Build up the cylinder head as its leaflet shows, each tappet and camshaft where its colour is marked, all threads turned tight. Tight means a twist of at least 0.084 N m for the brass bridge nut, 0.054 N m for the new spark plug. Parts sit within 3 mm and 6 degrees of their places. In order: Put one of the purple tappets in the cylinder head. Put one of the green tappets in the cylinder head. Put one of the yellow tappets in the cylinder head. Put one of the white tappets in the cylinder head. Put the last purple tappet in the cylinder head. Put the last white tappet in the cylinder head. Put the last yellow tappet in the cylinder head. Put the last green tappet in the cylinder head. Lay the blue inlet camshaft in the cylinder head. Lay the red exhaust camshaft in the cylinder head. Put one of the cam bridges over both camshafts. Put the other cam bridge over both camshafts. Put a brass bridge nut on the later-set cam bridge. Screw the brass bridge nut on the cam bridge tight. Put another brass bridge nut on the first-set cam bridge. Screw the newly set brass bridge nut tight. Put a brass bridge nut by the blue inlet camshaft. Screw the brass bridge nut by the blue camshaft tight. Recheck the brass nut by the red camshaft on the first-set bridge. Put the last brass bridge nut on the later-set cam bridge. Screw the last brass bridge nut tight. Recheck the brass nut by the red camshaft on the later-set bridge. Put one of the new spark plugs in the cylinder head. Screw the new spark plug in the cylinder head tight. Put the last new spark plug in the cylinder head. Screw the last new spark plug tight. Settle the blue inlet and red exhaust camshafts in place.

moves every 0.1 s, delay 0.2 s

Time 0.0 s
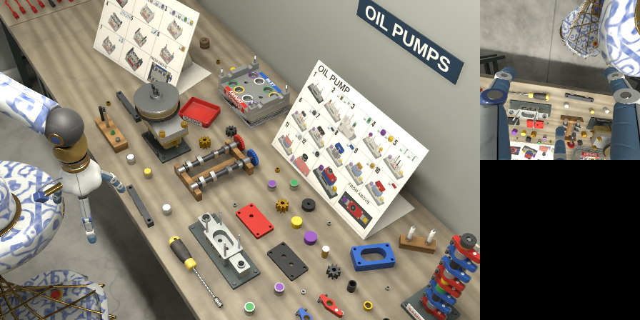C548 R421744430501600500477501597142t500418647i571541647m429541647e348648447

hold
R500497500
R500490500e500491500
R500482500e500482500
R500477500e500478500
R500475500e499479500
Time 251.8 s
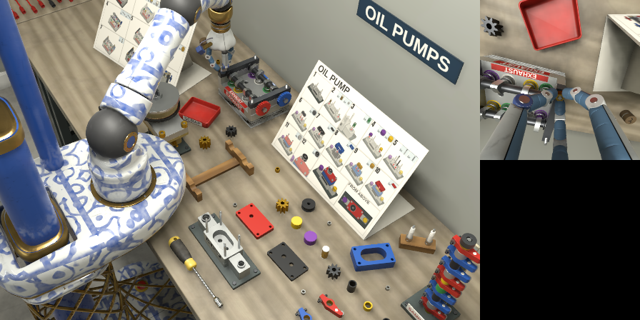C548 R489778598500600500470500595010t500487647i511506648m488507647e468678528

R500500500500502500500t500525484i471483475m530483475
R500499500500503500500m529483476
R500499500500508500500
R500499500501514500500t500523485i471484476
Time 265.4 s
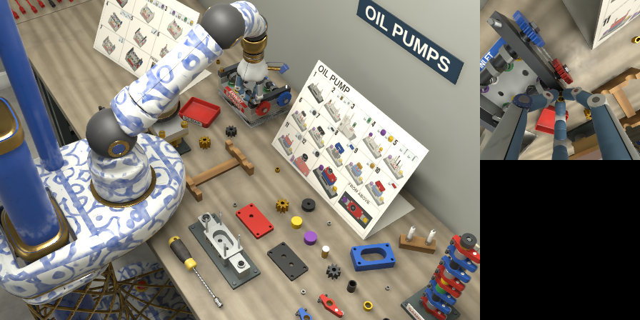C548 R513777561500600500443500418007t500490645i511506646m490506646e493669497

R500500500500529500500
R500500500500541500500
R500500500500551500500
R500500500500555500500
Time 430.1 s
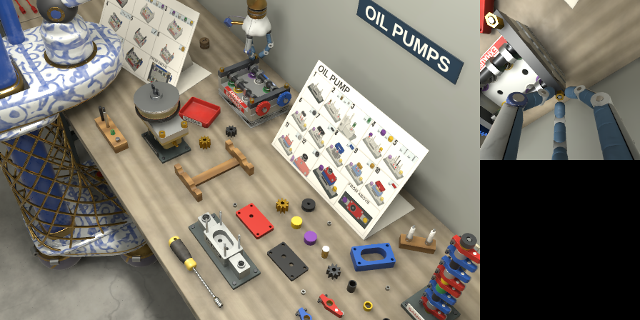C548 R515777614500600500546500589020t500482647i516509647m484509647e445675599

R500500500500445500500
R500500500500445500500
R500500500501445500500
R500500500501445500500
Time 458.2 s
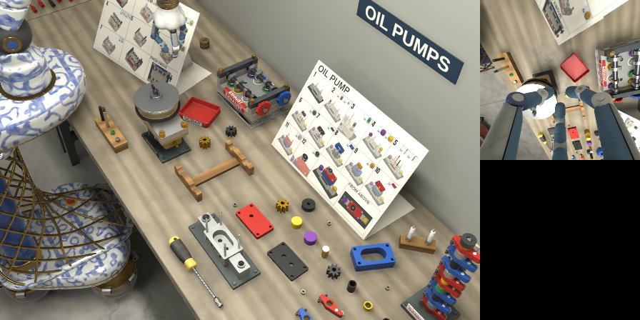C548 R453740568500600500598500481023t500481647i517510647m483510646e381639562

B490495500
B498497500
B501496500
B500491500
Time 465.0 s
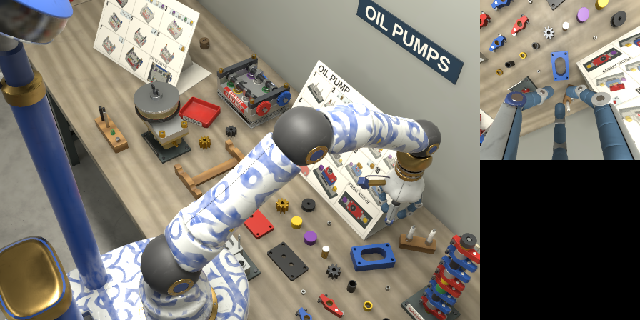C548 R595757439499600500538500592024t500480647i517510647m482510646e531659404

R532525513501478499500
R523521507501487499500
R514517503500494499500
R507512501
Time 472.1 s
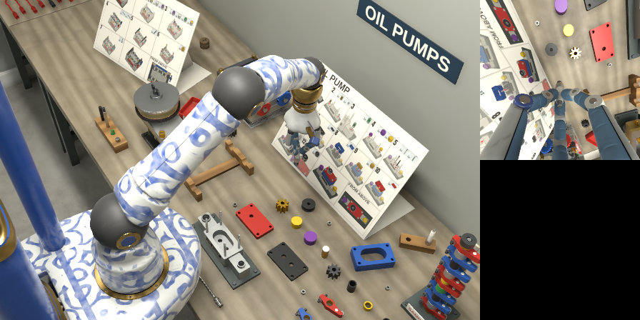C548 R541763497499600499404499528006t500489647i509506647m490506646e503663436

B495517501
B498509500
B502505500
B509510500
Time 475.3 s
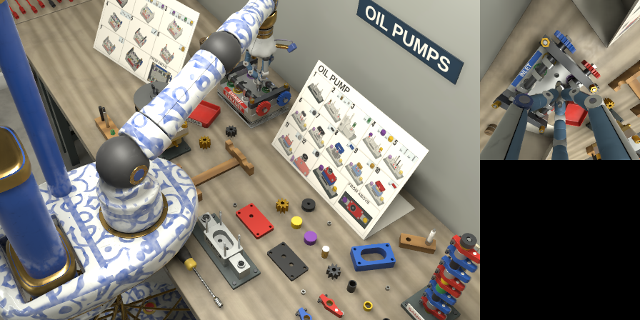C548 R519770578498600498433497426006t500489646i509505647m490506646e491692504

hold
hold
hold
R500500500
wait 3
R501501500500497500500
R501504501500493499500
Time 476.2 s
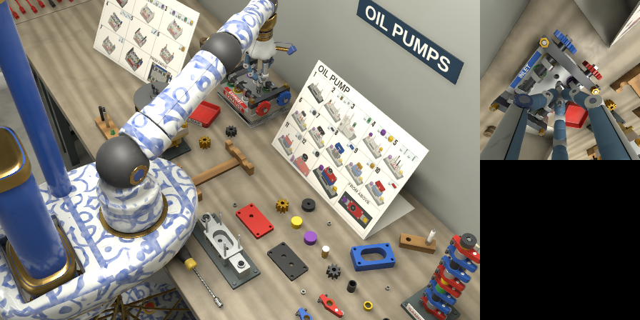C548 R519771578498600499433498426006t500488647i509505647m490505646e492693504

R501507503500488498500
R502509503500485498500
R502509503500486498500
R502510502500489499500
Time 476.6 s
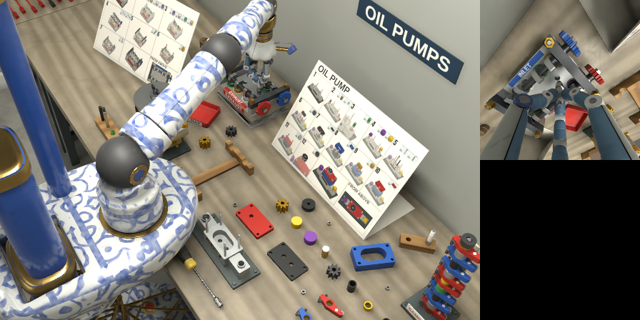C548 R519773578500600498441499419006t500488647i509505647m490505646e491694505

R501510501500494499500
R501508501
R500507500
R500506500
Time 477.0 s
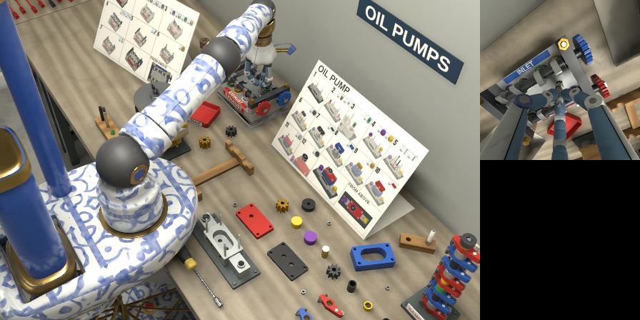C548 R520777579502600498455499411006t500488647i509505647m490505646e491697506

R500503500
Rt500511495i488490492m510492494
Rt500512494i486489491m512491493
Rt500513493i484489489m513490491
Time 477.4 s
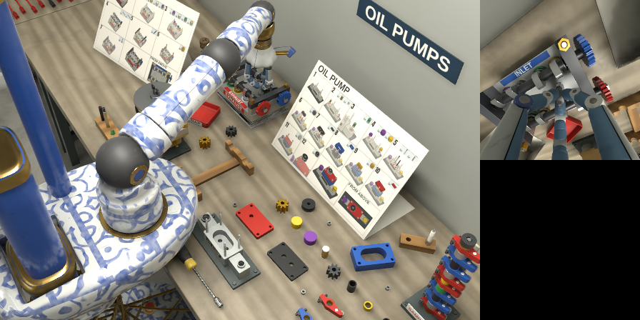C548 R520779579503600498455500411006t500489646i509506647m490506646e491698506

Ri484488489m514489491
hold
Rt500513493
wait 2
R500501501501504501500
R500501501502509501500
R500500500502519501500
R500500500501529501500
R499500501501541501500
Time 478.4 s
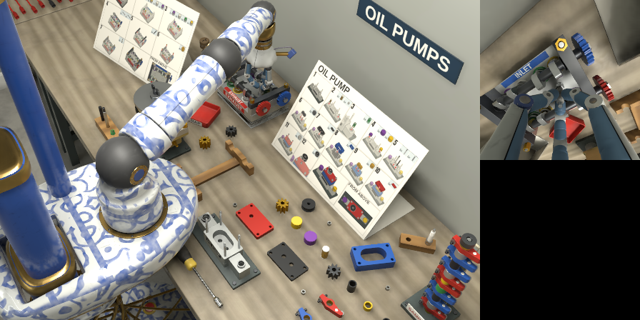C548 R520779579502600499449500414006t500489646i509506647m490506646e492698506

R499500501501551500500
R499500501500555500500
R499500501500556500500i483490489
R499501501500556500500
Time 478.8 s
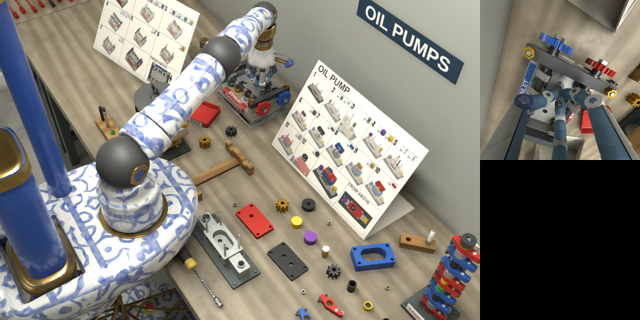C548 R520779579501600500410501457006t500489646i510505647m490506646e491696506

R499500500500556500500
R499500501500556500500
R499500501500555500500
R499500501500555500500
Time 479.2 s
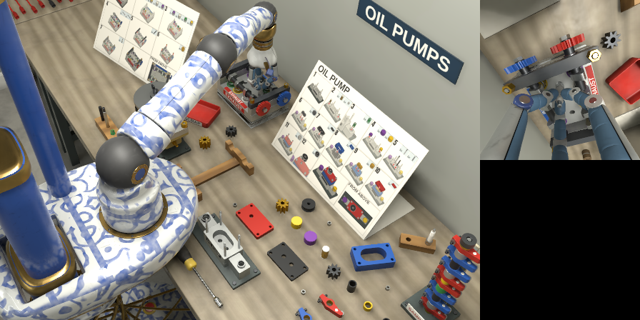C548 R520779579500600500408500540006t500489647i509505647m490505646e489695507

R499500501500556500500
R499500500500555500500
R499501500500554500500
R499501501500555500500
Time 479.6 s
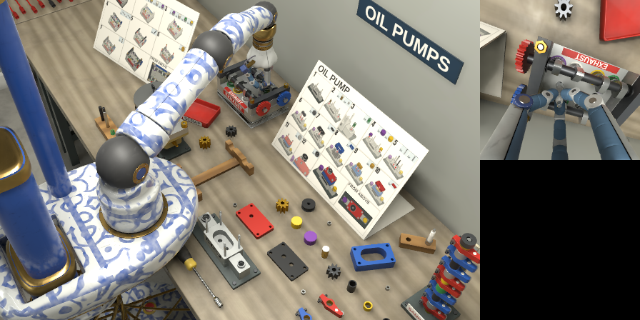C548 R520780579500600500470500595006t500488647i509504647m490505646e486694509

R499500501500556500500
R499500501500555500500
R499501500500555500500i484491490
R499501500500555500500
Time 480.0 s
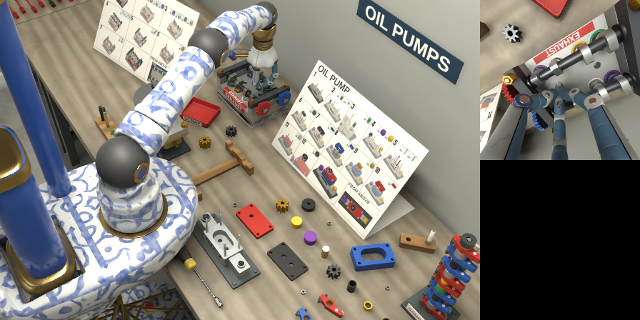C548 R520780579500600500552500586006t500488647i509505646m490505646e484694510

R499500501500555500500
R499500501500555500500
R499501501500555500500
R499501501500555500500
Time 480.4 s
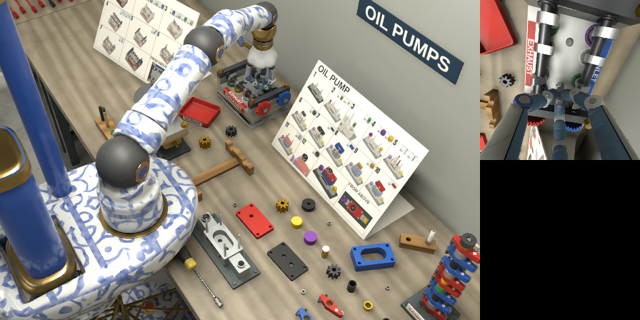C548 R520780579500600500598500518006t500489647i508505647m490505646e481694511

R499500501500555500500
R499500501500556500500
R499501501500556500500
R499501501500555500500
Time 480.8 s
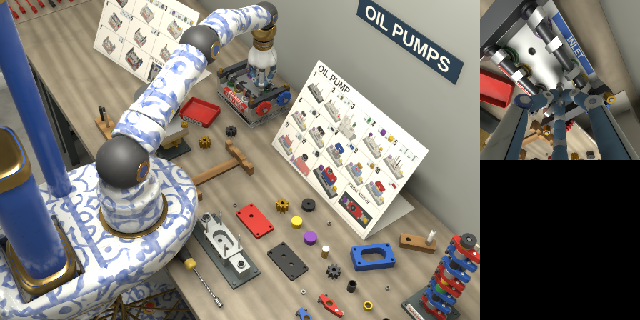C548 R520780579500600500579500438006t500489646i508506647m489506646e478694513

R499501501500554500500
R499501501500555500500
R499501501500553500500
R498501500500540500500
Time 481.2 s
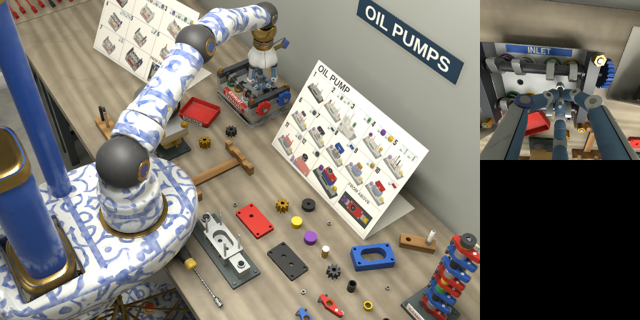C548 R520780579500600501505501400006t500490646i509506647m490506646e476694514

R499502500499526500500e485510508
R499501501500515500500e482512511
hold
R499500501
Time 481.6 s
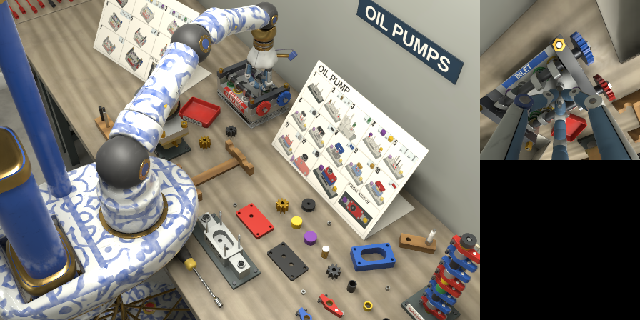C548 R520780579500600500446500416006t500489646i509506647m490506646e472696516

hold
Rt500512494i485491491m513490492
Rt500506497i493496496m506495496
R499501501500497500500t500499500i500500501m499500500
R499501501500491500500t500499500i501500500
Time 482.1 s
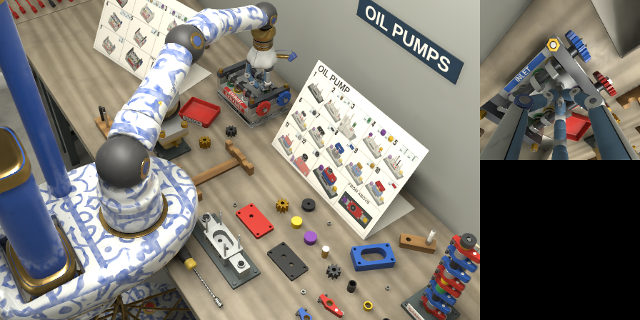C548 R520780579501600500442501419006t500489646i509506647m490506646e469697518

R500500500500484501500t500498500i501501500m498501500
R500500500500469501500t500498500i501501499m498501500
R500500500500454500500t500496500i502501499m496502500
R500500500500446500500i504501499
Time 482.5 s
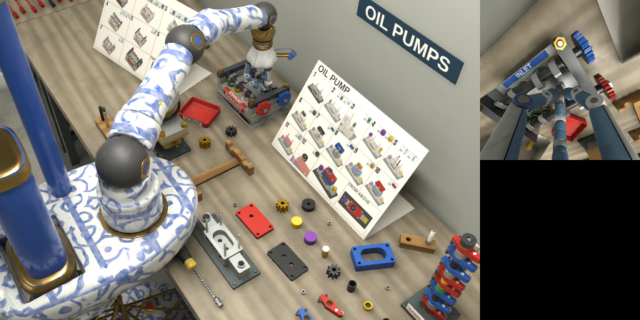C548 R520780579500600500452500412010t500487647i512507648m489507646e470697517

R500500500500444500500i504501499
R501500499501444500500i502501499
R500500499501444500500t500499500i501500500
R500499500500444500500
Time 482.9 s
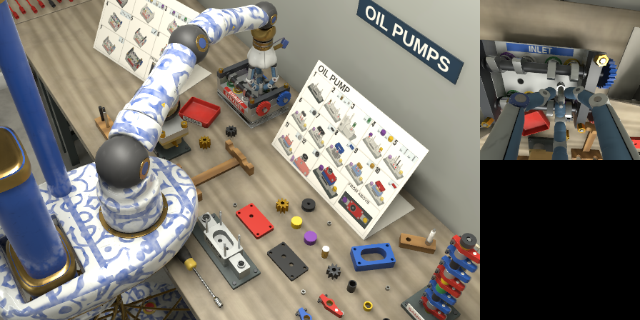C548 R520780579500600500527500404017t500484647i514509647m486508646e472696516

R500499500500444500500
R500500500500445500500
R500500499500445500500i499500500e503500500
R500500500500445501500
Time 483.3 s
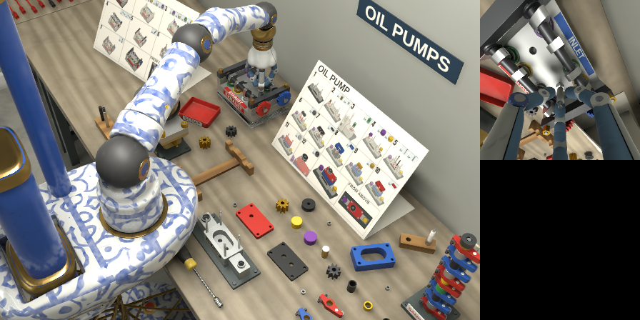C548 R520780579501600501591500458019t500483647i516509647m485509646e474694515

R499500500500444501500
R500500499500444500500
R500500499500444500500
R500500500500444500500
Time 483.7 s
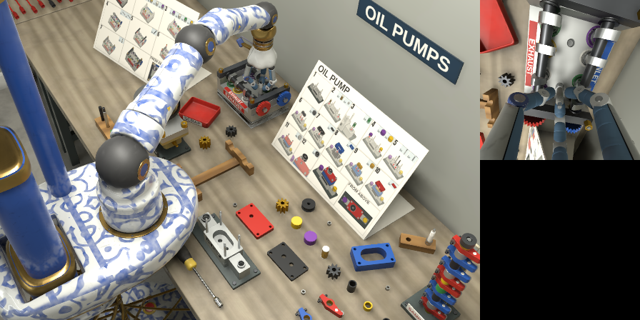C548 R520780579500600500591500541018t500483647i515509647m485509646e476694514

R501499500500445500500
R500499500500444500500
R500500500500445500500
R500500500500444500500
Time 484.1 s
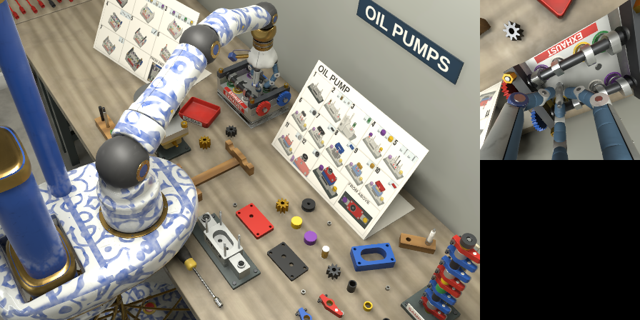C548 R520780579500600500529500596018t500483647i515509647m485509646e479694513

R500499500500444501500
R500499500500445501500
R500500500500445500500
R500501499500445500500
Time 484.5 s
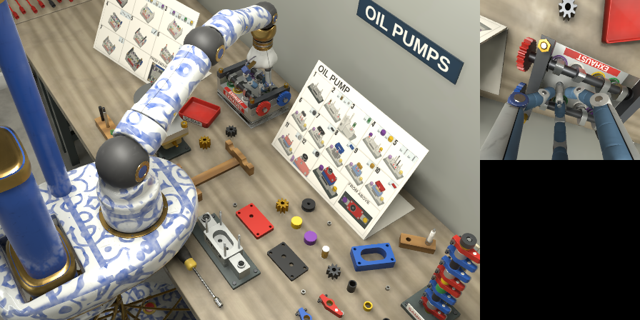C548 R520780579500600500446500584018t500483647i515509647m485509646e482694511

R499500500500444500500
R500500500500444500500
R500500500500444500500
R500500500500445500500
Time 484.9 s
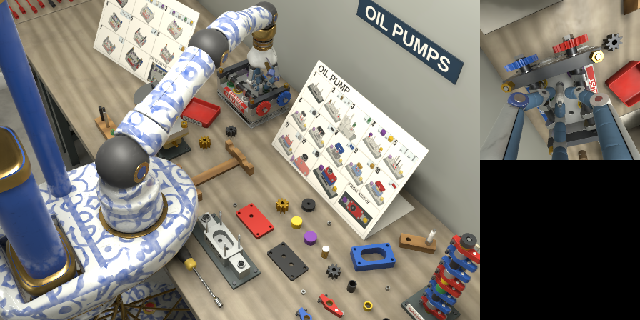C548 R520780579500600500401500515018t500483647i515509647m485509646e484694510

R500500499500445500500
R499499500500453501500
R500499500500465501500
R500500500501477500500
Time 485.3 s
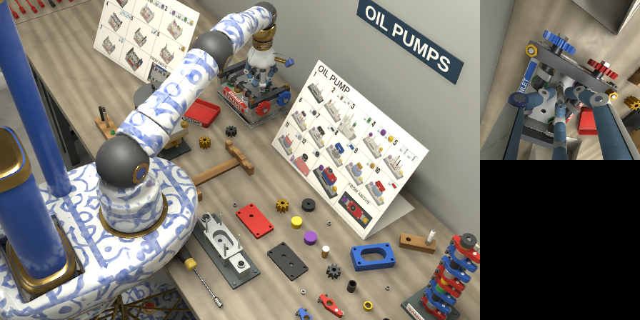C548 R520780579501600500424500435018t500483647i515509647m485509646e487695508

R500500500501488500500
R500499500500495500500e503502498
Re504503498
hold
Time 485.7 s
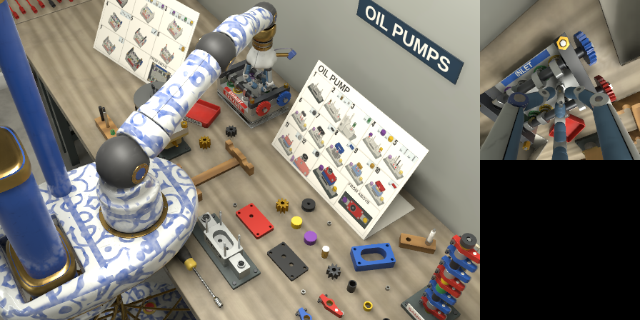C548 R520780579500600501454501411018t500483647i515509647m485509646e488695507

R500500500500500500500
R500500500t500502500i499499500m501500500
Rt500506500i496497500m504498500
R500500499500501500500
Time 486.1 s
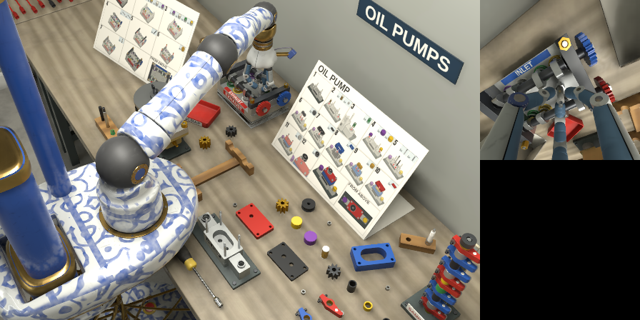C548 R520780579500600500455500411018t500483647i515509647m485509646e489696507

Rt500506500i495497500m504497500
R500500499500501500500t500506500i495497500m504497500
R500500499500502500500t500501499i499500499m504497500
R500500500500503500500t500504498i496498498m502499499
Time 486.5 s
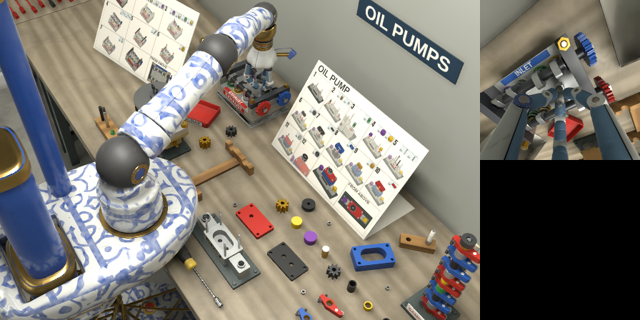C548 R520780579500600500454500411010t500488647i512507647m489507647e489695507

R500500500500510500500t500509495i490495494m508496495
R500500500500520500500t500512494i486492492m512493492
R500500500500534500500i487493493m511493493
R500499499500547500500
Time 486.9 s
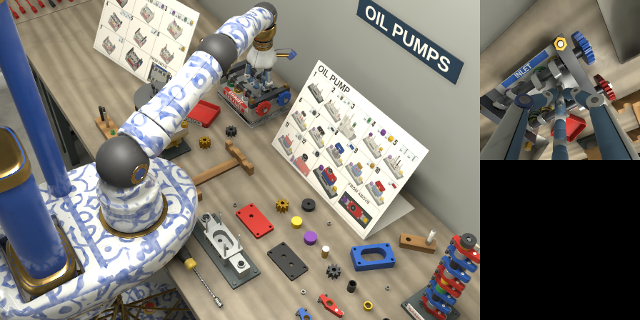C548 R520780579500600500447500415008t500488647i511506647m490506647e489695507

R500499499500553499500t500511494i487492492m511493493
R499499500500555499500t500513493i485491491m513492491
R499499500500555500500t500514492i484490489m515491490
R500499500500555500500
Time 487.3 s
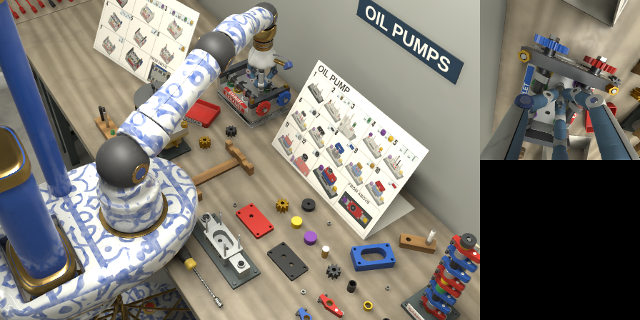C548 R520780579501600500406501465006t500489647i510506647m490506646e487694508

R499499500500555500500
R499499499500555500500t500514493
R499499500500555500500
R499499500500555500500
